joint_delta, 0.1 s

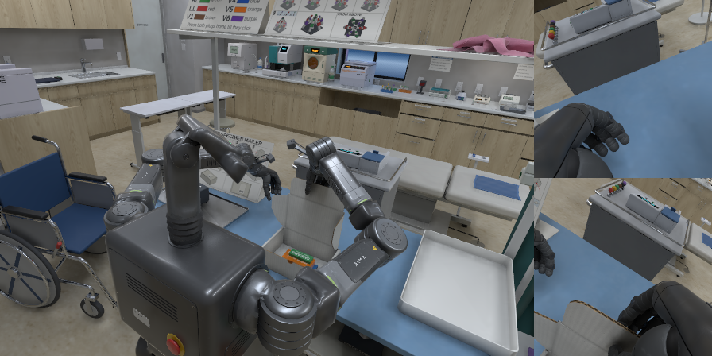R joints 89 16 -62 83 59 -89 58, 566 1 266, -6 20 -98, 100 8 -4, 13, tips 16 36 123, 21 63 125, 4 64 125, -12 65 122, -27 68 110. L joints 95 43 -92 82 81 -53 51, 620 178 163, -4 -34 -94, -100 -2 5, 50, tips 15 -14 124, 21 -79 126, 4 -79 125, -12 -80 121, -28 -82 109. Torso joints 309. Base. Camera -323 -386 788, 75 48 -45, 55 -83 4

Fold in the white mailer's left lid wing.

R495502501501502504496505t499492502i500497500m500496501r500495500l500494500 L496490501501492505518501t500500500m500500500r500500500l500500500 B500500500
